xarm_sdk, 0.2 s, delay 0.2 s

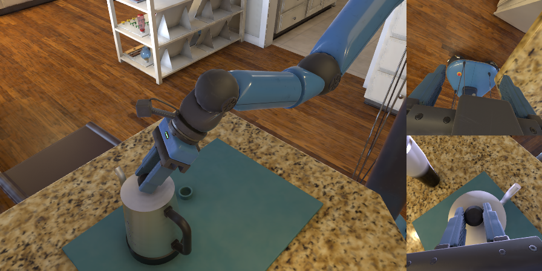R 729 -535 1133, 47 -44 -77, -68 -73 0, 31. L 529 61 981, 0 0 -100, 0 -100 0, 94. Base. Camera 1061 -222 1629, -66 -37 -66, -48 88 -1
right.set_servo_cartesian([729.5, -535.4, 1133.5, -179.7, -39.9, -43.4])
right.set_gripper_position(280)
left.set_servo_cartesian([529.2, 61.2, 981.3, -180.0, 0.1, 0.0])
left.set_gripper_position(850)
base.move(0.0, 0.0, 0.0)

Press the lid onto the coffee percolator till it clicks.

right.set_servo_cartesian([728.9, -534.9, 1137.0, -179.7, -39.9, -43.4])
right.set_gripper_position(389)
left.set_servo_cartesian([528.4, 61.8, 981.4, -180.0, 0.0, 0.0])
base.move(0.2, 0.0, 0.0)
